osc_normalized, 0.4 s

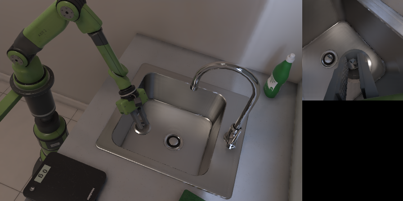R 495 -14 913, 59 -29 -76, -43 -90 1, 19. Camera 658 -574 1827, -16 59 -79, 93 36 8

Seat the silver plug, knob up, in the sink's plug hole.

[0.252, 0.195, -0.297, 0.008, 0.001, 0.265, 1.00]
